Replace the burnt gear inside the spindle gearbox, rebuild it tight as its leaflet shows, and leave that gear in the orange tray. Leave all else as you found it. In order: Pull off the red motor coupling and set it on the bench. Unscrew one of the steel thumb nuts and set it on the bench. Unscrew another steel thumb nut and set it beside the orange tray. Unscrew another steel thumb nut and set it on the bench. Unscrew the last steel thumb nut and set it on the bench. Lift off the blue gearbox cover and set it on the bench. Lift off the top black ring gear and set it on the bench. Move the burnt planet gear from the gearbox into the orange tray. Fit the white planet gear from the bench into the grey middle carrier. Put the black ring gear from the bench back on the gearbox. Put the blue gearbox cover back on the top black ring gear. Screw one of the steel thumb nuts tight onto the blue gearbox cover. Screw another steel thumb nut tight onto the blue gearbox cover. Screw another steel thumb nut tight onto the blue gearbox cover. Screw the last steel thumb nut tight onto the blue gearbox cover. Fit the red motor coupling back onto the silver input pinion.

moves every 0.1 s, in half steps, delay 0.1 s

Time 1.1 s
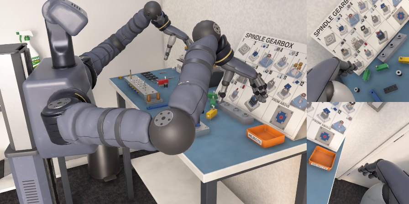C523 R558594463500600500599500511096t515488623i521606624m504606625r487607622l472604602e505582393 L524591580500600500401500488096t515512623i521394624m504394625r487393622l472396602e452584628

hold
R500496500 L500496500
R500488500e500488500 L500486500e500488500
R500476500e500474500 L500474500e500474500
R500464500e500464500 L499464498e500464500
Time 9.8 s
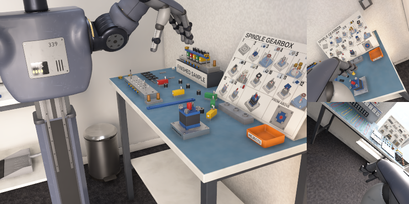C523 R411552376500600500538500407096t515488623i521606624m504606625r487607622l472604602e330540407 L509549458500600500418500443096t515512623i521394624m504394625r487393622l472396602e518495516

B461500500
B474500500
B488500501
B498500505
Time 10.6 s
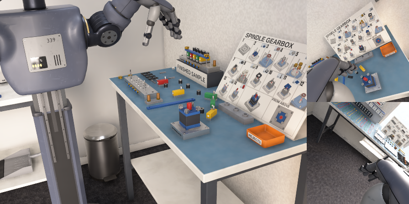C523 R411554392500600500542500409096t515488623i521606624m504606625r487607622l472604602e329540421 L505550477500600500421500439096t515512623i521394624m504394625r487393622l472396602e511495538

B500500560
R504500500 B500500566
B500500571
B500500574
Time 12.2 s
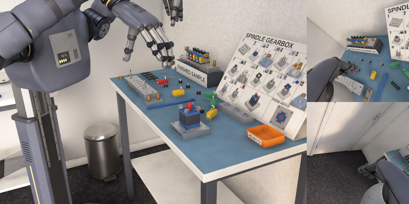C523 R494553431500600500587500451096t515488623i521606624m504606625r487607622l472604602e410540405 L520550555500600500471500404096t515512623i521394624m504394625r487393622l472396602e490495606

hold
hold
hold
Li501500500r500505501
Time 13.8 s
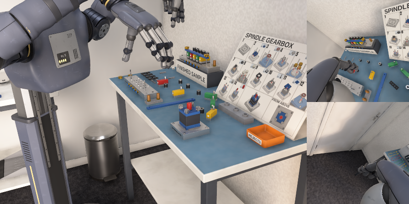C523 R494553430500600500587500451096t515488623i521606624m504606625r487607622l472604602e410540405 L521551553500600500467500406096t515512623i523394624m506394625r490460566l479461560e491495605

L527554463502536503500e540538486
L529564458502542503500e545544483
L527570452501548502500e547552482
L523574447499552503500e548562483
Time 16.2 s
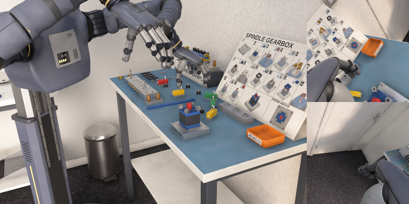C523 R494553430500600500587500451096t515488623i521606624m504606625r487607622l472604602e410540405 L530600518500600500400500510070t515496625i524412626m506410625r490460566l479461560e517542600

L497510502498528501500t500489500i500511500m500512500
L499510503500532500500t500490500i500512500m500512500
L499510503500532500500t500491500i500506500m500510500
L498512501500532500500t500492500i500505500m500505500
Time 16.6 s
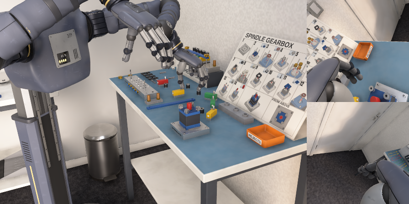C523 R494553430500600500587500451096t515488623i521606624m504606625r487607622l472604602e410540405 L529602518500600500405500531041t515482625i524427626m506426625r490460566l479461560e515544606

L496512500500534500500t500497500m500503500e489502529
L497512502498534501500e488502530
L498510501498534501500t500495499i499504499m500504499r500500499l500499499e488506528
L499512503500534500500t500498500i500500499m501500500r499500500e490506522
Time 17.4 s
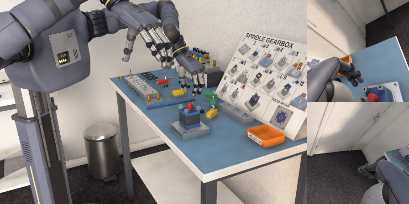C523 R494553430500600500587500451096t515488623i521606624m504606625r487607622l472604602e410540405 L528608518500600500432500574027t515474625i524432625m507432625r489460566l479460559e511547617

L498508501500526500500
L498508501500524500500
L498508501500522500500
L498506501500516500500
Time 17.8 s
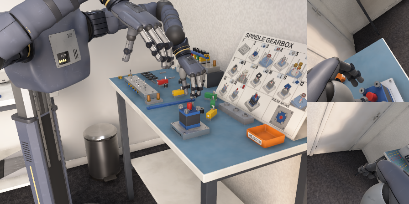C523 R494553430500600500587500451096t515488623i521606624m504606625r487607622l472604602e410540405 L528610519500600500450500586027t515474625i524432625m507432625r490460566l479461560e510548619

L498504501498512501500
L498504501498512501500
L498502501500510500500
hold
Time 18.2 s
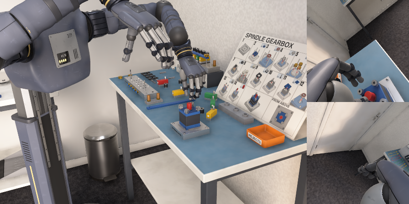C523 R494553430500600500587500451096t515488623i521606624m504606625r487607622l472604602e410540405 L528611519500600499460501592027t515474625i524432625m507432625r490460566l479461560e509548620

L500500500
hold
hold
L499520505
L498540508
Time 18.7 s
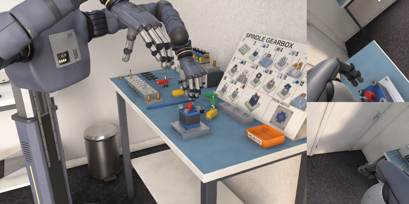C523 R494553430500600500587500451096t515488623i521606624m504606625r487607622l472604602e410540405 L528612519500600499462501592027t515474625i524432625m507432625r490460566l479461560e509548620

L497542506e501510497
L499534503
L500518500
hold
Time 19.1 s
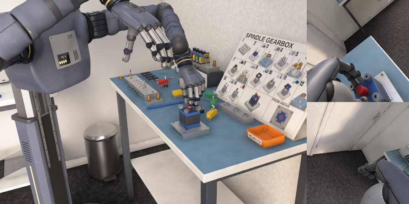C523 R494553430500600500587500451096t515488623i521606624m504606625r487607622l472604602e410541405 L527620520500600499461500592027t515474625i524432625m507432625r490460566l479461560e510551620

hold
hold
Lt500494500i500505500m499505500
hold
Lt500494500i500506500m500505500
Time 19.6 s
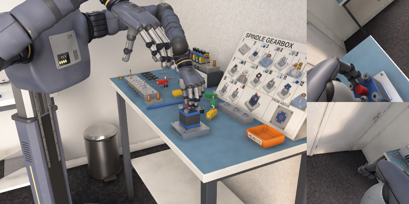C523 R494553430500600500587500451096t515488623i521606624m504606625r487607622l472604602e410541405 L527620520500600499462500592022t515471625i524434626m506435625r490460566l479461560e510551620

Lt500495500i500506500m500505500
Lt500495500i500506500m500505500
Lt500500499i500506500m500501500
Lt500491497i499504498m500503498r500500499l500500499
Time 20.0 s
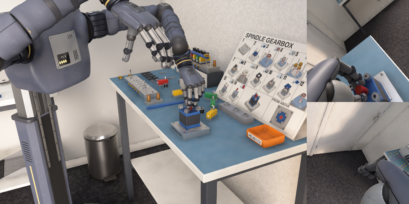C523 R494553430500600500587500451096t515488623i521606624m504606625r487607622l472604602e410541405 L527620520500600499462501592013t515468625i524440626m506439626r490460566l479461560e510551620

Lt501482494i498506497m500507496r500500497l500500497
Lt502479493i498507497m500508496l501500497
Lt502484495i499506498m500507497r500500497
L500496500i499507498r500500497l501499498
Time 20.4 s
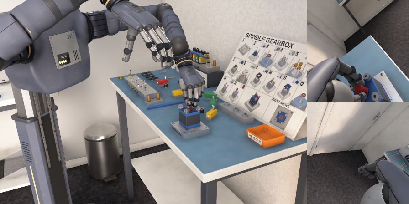C523 R494553430500600500587500451096t515488623i521606624m504606625r487607622l472604602e410541405 L527620520500600499462500592011t515466624i524441625m507439625r491460563l479461557e510551620

L500492500m499508497l500500498
L500490500t502484495i498508497r500500497l500500498
L500488500l500500498
L500484500t502483494m500509496r500500497l500499498
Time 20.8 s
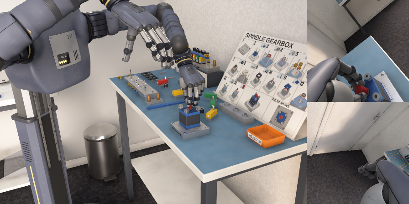C523 R494553430500600500587500451096t515488623i521606624m504606625r487607622l472604602e410541405 L527619520500600500462500592011t515466624i524441625m506439625r491460560l479460555e510551620

L499478498t502480493i499509497m500510496l500499498
L493474511500504500500t502479492i499510496m500511495r499499498l500499498
L483476535500514500500i498510496l500499498
L472490563500524500500
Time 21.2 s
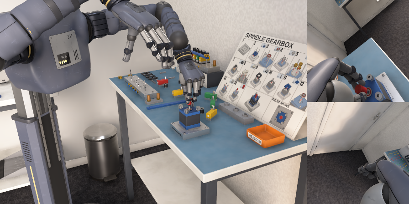C523 R494553430500600500587500451096t515488623i521606624m504606625r487607622l472604602e410541405 L526615522500600500464500593010t515465624i524441625m507439625r490460557l478459552e509550622

L466496585500532500500r500498499
L462502594501538502500
L459510596501542502500e430510571
L462530585501544502500
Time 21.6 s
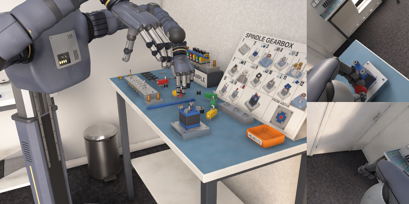C523 R494553431500600500587500451096t515488623i521606624m504606625r487607622l472604602e410541405 L519615541500600500489500599010t515465624i524441625m507439625r490458556l478458551e497552637

L471560566501548502500
L483584542501546502500
L495594519500540500500
L499586505502532499500
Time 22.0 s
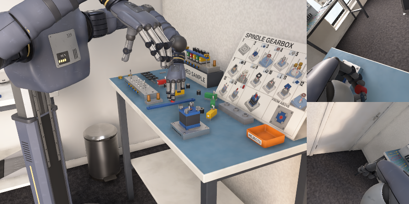C523 R493553430500600500587500451096t515488623i521606624m504606625r487607622l472604602e410540405 L514628553500600499523501597010t515465624i524441625m507439625r490458556l478458551e490554644

L498564501502524499500
L497542499500516500500
L498530501e516504484
L500518500
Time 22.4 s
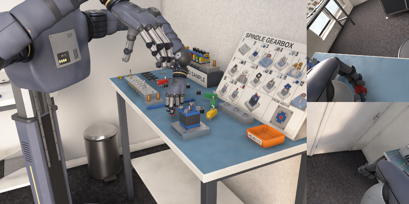C523 R494553430500600500587500451096t515488623i521606624m504606625r487607622l472604602e410540405 L513642553499600500538500593010t515465624i524441625m507439625r490458556l478458551e496557638

hold
L500502500
hold
hold
Lt501490497i499505499m499506498
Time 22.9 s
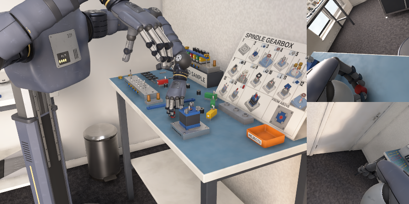C523 R494553430500600500587500451096t515488623i521606624m504606625r487607622l472604602e410540405 L514643553500600500538500593010t515465624i524441625m507439625r490458556l478458551e497557637

L500498500t500501500i500501500m500501500
Lt500501500i500499500m500499500
Lt500502500i500497500m501497500
Lt500503500i500496500m500496500
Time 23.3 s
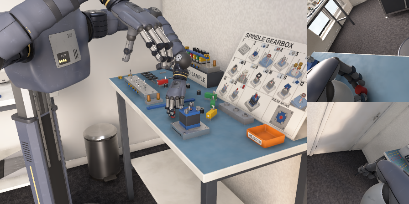C523 R494553430500600500587500451096t515488623i521606624m504606625r487607622l472604602e410540405 L514643553500600500538500593014t515468625i524440626m507438626r490458556l478458551e497557637

Lt500505500i500495500m500495500r500501502l500501501
Lt500504500m500498500r500503503l501503503
Lt500502500r500501506l500502505
Lr500501504
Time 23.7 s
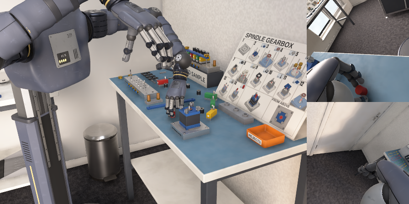C523 R494553430500600500587500451096t515488623i521606624m504606625r487607622l472604602e410540405 L514643553500600500538500593023t515472625i524435626m507434626r490460559l479461553e497557637

Ll500500502
Lr500500502l501500502
L500498500r500500502
L500488500m499500500r500500502
L500474500r500500502l500500502
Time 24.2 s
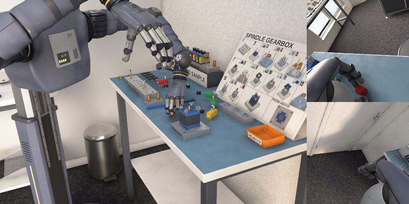C523 R494553430500600500587500451096t515488623i521606624m504606625r487607622l472604602e410540405 L514643553499600500538500593023t515473625i524434626m507434626r490460564l479461557e497557637

L500460500500514500500r500500502
L498450501500538500500
L499440498500560500500
L502430496500576500500e538482462
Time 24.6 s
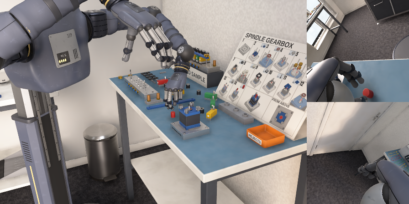C523 R494553431500600500587500451096t515488623i521606624m504606625r487607622l472604602e410540405 L513633553500600500555500584024t515473625i524434626m506434626r490460566l479461559e497555637

L507430491501582502500e547478445
L512440481501584502500e554480429
L520454470500586500500e559482410
L527468459500586500500e558484397
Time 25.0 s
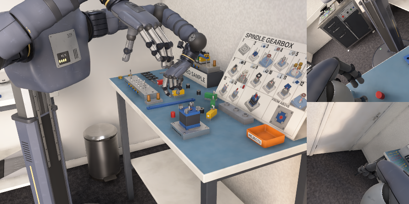C523 R494553430500600500587500451096t515488623i521606624m504606625r487607622l472604602e410540405 L515619551500600499593500536023t515473625i524434626m506434626r490460566l479461559e506551626

L536482447503586501500e555492380
L542494436503586501500e546492369
L542500434500584500500e534496369
L541500435501580497500e520496379
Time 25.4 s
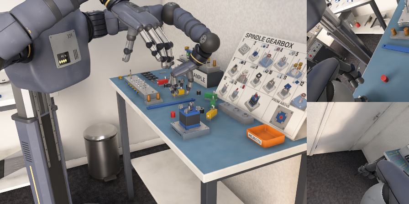C523 R494553430500600500587500451096t515488623i521606624m504606625r487607622l472604602e410540405 L524616539499600500596501471023t515473625i524434626m506434626r490460566l479461559e517549601

L533506446502568499500e511504396
L526512462502554499500e503506426
L516518477499534498500e501502453
L507520491499514498500e500504479
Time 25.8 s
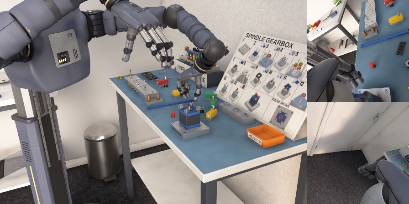C523 R494553430500600500587500451096t515488623i521606624m504606625r487607622l472604602e410540405 L530617528499600501572501431023t515473625i524434626m506434626r490460566l479461559e520549579

L502516499e501510497
L500516500e501512497
L500514500
L498508501
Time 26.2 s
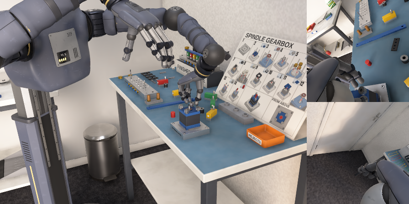C523 R494553431500600500587500451096t515488623i521606624m504606625r487607622l472604602e410540405 L531621528499600500570500429023t515473625i524434626m506434626r490460566l479461559e520551576

hold
hold
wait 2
Lt500495500i500505500m500505500
L500500500500496500500t500494500i500506500m500506500
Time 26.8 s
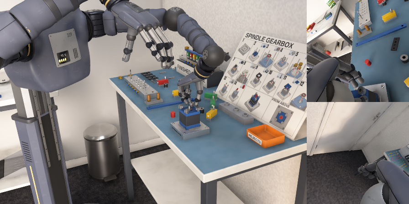C523 R494553430500600500587500451096t515488623i521606624m504606625r487607622l472604602e410540405 L531622528500600500570500429023t515472625i524434626m506434626r490460566l479461559e520552576

L500500500500492500500t500494500i500506500m500506500
L500500500500490500500t500495500i500506500m500506500
L500500500500480500500t500495500i500506500m500506500
L500500500500464500500t500499499i500507499m500506499
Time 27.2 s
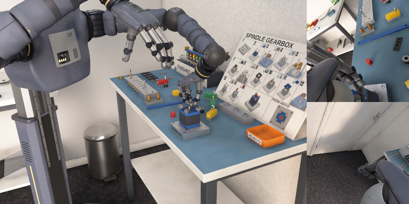C523 R494553430500600500587500451096t515488623i521606624m504606625r487607622l472604602e410540405 L531622527500600500575500434009t515466625i524442626m506442626r490460566l479461559e520552577

L500500500500434500500t500495498i499503498m500502498e500506532
L500500500500408500500t501490497i498503498m500504497r500500498l500500499
L500500500500396500500t502486496i498505498m500505497r500500497l501500497e496504569
L501498502500394500500t502489497i499505498m500505498r500500497
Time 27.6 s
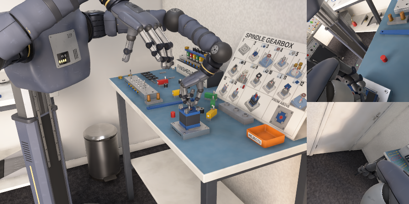C523 R494553430500600500587500451096t515488623i521606624m504606625r487607622l472604602e410540405 L531622528500600501599500484007t515465624i524443625m506443625r490460565l478461559e520554584

L498498501500392500500i499506498r500500497l501499497e485496592
L498498501499392498500t502489497r500500497
L498498501499394498500t502488496i498506498m500506497r500500497l500500498
L498498501500396500500r500500497l500500498e467490591
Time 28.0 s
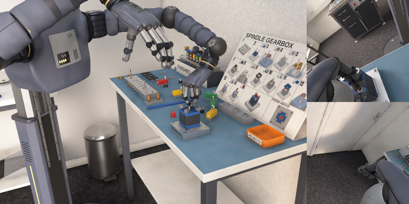C523 R494553430500600500587500451096t515488623i521606624m504606625r487607622l472604602e410540405 L531622528500600501579499562007t515465624i524443625m506443626r490460561l479460555e517553603

L498498501498402501500l500500498
Re501498502 L498500501499410498500r500499498l500499498e470472559
L498498501499420498500
L497498499499434498500e483470526
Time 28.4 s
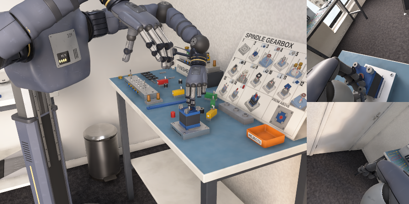C523 R494553430500600500587500451096t515488623i521606624m504606625r487607622l472604602e410540405 L531622528500600501518499598007t515464624i524443626m507443625r490459558l479460552e510549619

L497500499500442500500r499499499l500499499
L497498499500444500500e491488512
L497498499500444500500e492514514
L497500499502440499500r500499499e495532512
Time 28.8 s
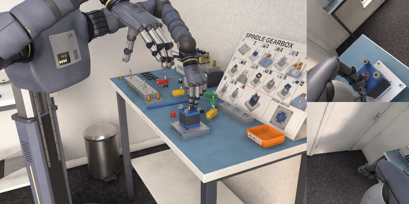C523 R494553430500600500587500451096t515488623i521606624m504606625r487607622l472604602e410540405 L531622528499600500473500596007t515465624i524443625m507443625r490459557l478459551e507545623

L499500498502438499500
L499500498502434499500
L499498498502424499500
L499498498502414499500
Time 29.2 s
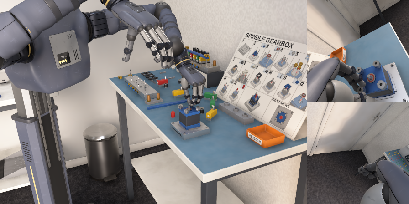C523 R494553431500600500587500451096t515488623i521606624m504606625r487607622l472604602e410540405 L530622528499600500431499572007t515465624i524443626m507443625r490458556l478458551e507550624

L501498497502404499500
L501498497502396499500
L501498497502392499500e539516396
L501498497503392498500
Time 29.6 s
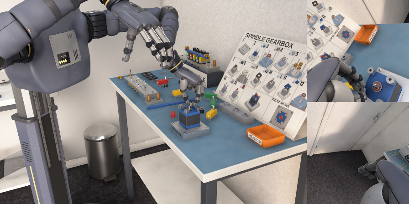C523 R494553431500600500587500451096t515488623i521606624m504606625r487607622l472604602e410540405 L530622528499600499400499506007t515465624i524443625m507443625r490458556l478458551e514554611

L501500497504392500500e525518400
L499500498503394501500e518492404
L499498498503416501500e511474424
L500498500504446500500e506476450
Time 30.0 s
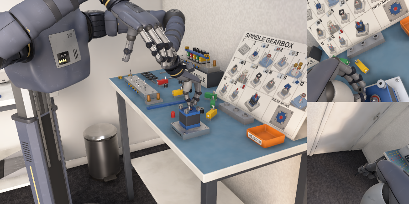C523 R494553430500600500587500451096t515488623i521606624m504606625r487607622l472604602e410540405 L530622527500600499425499434007t515465624i524443626m507443625r490458556l478458551e519555590

L500498500503472501500
hold
hold
hold
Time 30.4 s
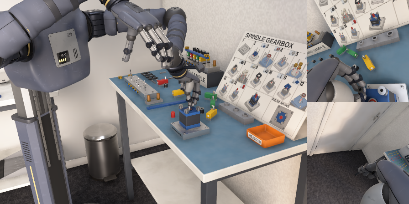C523 R494553430500600500587500451096t515488623i521606624m504606625r487607622l472604602e410540405 L530622527500600500438500421007t515465624i524443626m507443625r490458556l478458551e520552584

hold
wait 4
Re500502500 L500496500t502493498i499504499m499503499e499486498
L500494500500506500500t500499500i500501500m500501500e500478500
Re503504501 L500492500500518500500t500501500i500499500m500499500e499472505
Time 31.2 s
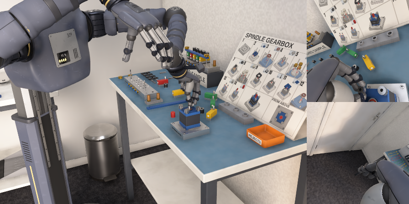C523 R494553430500600500587500451096t515488623i521606624m504606625r487607622l472604602e410540405 L530622527500600500438500421007t515465624i524443626m506443625r490458556l478458551e520551583

L498492501500534500500t500502500i500498500m501498500e497474515
L498494501500566500500t500503499i500496499m500496499e495478542
L500498500498594501500t500503500
L499500503498606501500t500502500i500497500m500497500
